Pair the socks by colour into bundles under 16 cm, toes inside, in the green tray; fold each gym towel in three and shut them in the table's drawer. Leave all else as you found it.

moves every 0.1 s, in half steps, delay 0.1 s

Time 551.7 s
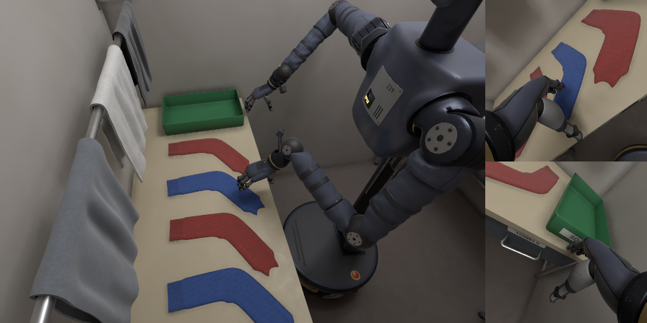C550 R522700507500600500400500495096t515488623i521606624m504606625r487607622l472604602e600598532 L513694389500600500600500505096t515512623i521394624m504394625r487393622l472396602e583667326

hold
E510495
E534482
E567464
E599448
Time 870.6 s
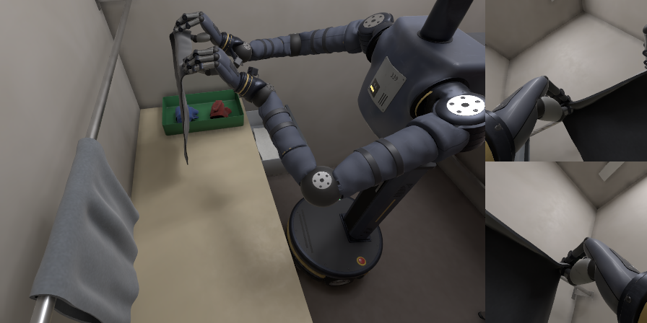C550 R453584454401507486493400498000t515540623i522552626m504551625r487547622l472549610e558623518 L468584403400507498507600502000t514461625i522448626m505452626r487453622l473451609e548618332

B446498536
B453499531
B464499524
B478500515
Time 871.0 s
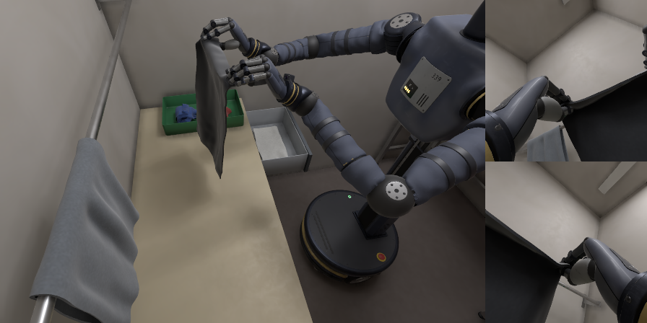C550 R475582437403507475494400497000t516540623i522552626m504551625r487547622l472549610e570623511 L495582388401506487506600503000t514461625i522448626m505452626r487453622l473451609e581618325

R493504503 L494502501
hold
hold
R496502499
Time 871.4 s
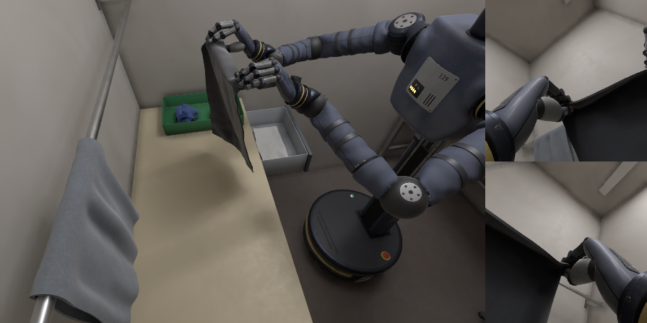C550 R477583435404507474494400497000t516540623i522552626m504551625r487547622l472549610e573623510 L498583386401507486506600503000t514461625i522448626m505452626r487453622l473451609e588618325

hold
hold
hold
hold
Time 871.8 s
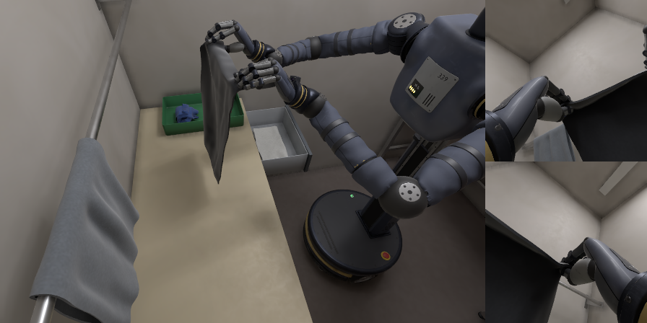C550 R477583435404507474494400497000t516540623i522552626m504551625r487547622l472549610e573623509 L499583386401507486506600503000t514461625i522448626m505452626r487453622l473451609e588618325

hold
hold
hold
hold
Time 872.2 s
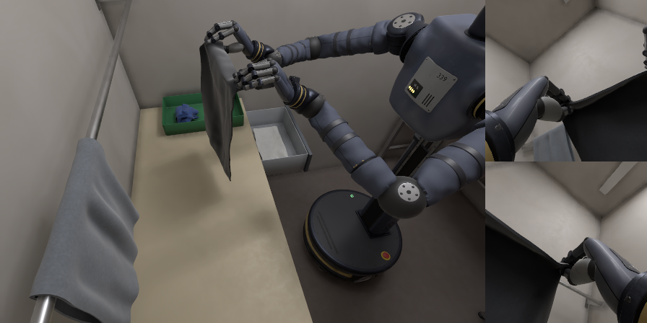C550 R477583435404507474494400497000t516540623i522552626m504551625r487547622l472549610e573623509 L498583386401507486506600503000t514461625i522448626m505452626r487453622l473451609e588618325

hold
hold
hold
hold
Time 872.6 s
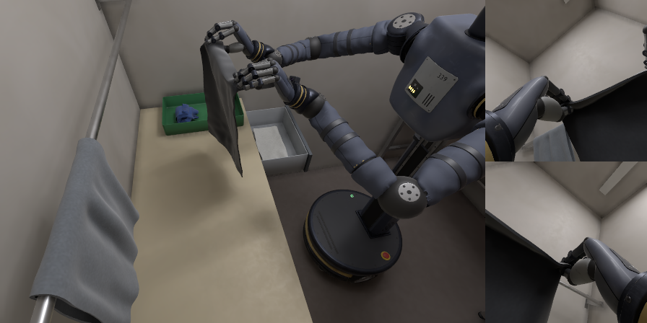C550 R477583435404507474494400497000t516540623i522552626m504551625r487547622l472549610e573623509 L498583386401507486506600503000t514461625i522448626m505452626r487453622l473451609e588618325

hold
R507500497 L505498495
R516500493500502500500 L510500490500502500500
R529500485500504498500 L519500483
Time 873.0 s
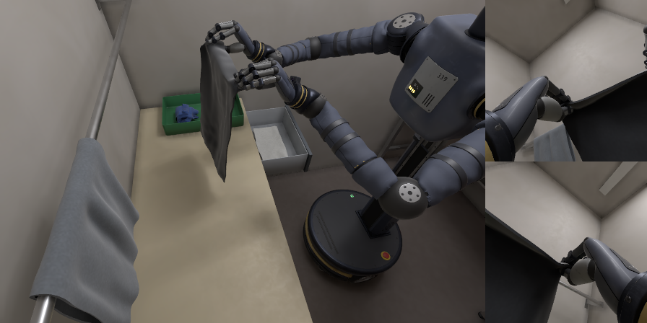C550 R478583434404507474494400497000t516540623i522552626m504551625r487547622l472549610e573623509 L499583386401507486506600503000t514461625i522448626m505452626r487453622l473451609e588618324

R541500479500504498500 L527500475500504498500
R550500475500504500500 L537502468500506498500
R556502472500506498500 L541504467500506498500
R560504473500506498500e501508496 L543504467500504498500e531500453
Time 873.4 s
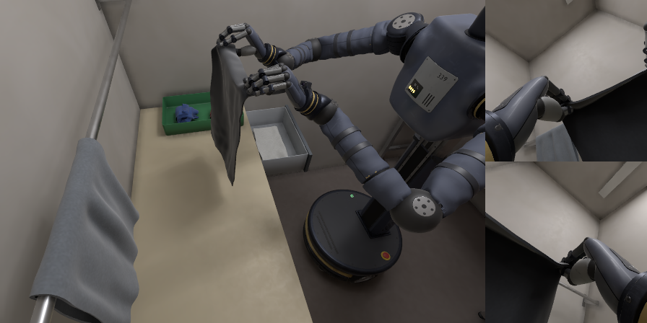C550 R487583430403508477493400497000t516540623i522552626m504551625r487547622l472549610e574625509 L506583380401508490508600502000t514461625i522448626m505452626r487453622l473451609e593620317

R559506477500506498500e501508496 L544506470500504498500e533498453
R559508479500506498500e502512490 L544508472500506498500e535500456
R559508479500506498500e501516486 L546508474500506498500e538502458
R561508479500506498500e501518484 L548508474500504498500e538502460
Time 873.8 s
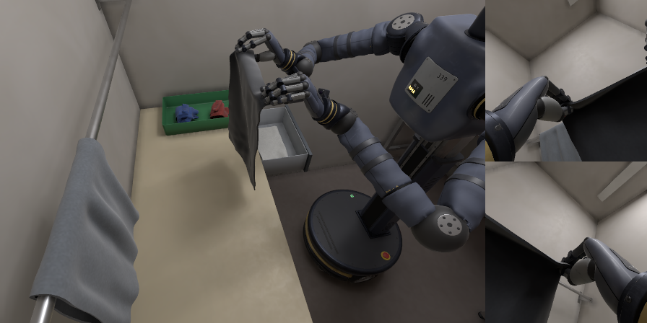C550 R501585425402510482491400497000t516540623i522552626m504551625r487547622l472549610e575627508 L515585374401510494509600502000t514461625i522448626m505452626r487453622l473451609e600620307

R561508481500506498500e501518484 L547508476500504498500e538500462
R560510485e503516486 L548510481500504498500e539500467
R559510487e506516491 L550510483500504498500
R561512489500500498500e508518491 L552512485
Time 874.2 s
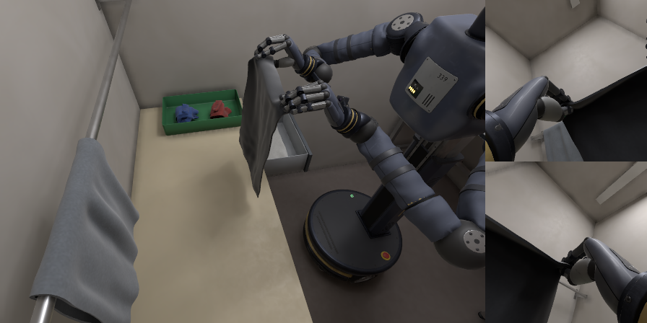C550 R514587421402511485489401498000t515540623i522552626m504551625r487547622l472549610e575631505 L526587369401511497511599502000t514461625i522448626m505452626r487453622l473451609e609620299

R561514489e508518491 L554516486500502498500
R561516489498498498500 L554518486500502498500
R559518491498496498500 L555518490500502498500
R552518494500498498500 L550516493500502498500
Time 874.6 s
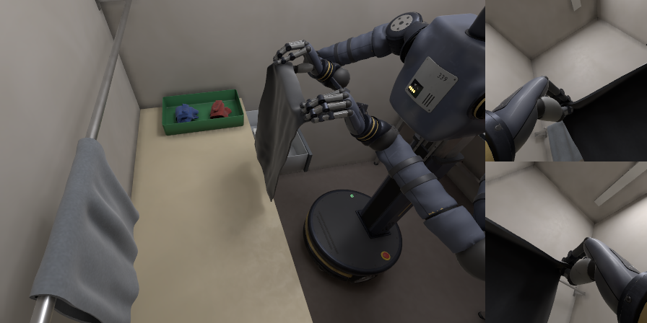C550 R528591418402513484488401498000t515540623i522552626m504551625r487547622l472549610e577636503 L538591366401512499512599502000t514461625i522448626m505452626r487453622l473451609e618621293

R545514498500498498500 L542514496500502498500
R531510500500498498500 L529512497
R518508499e502502500 L517508497
R508504500 L509504498
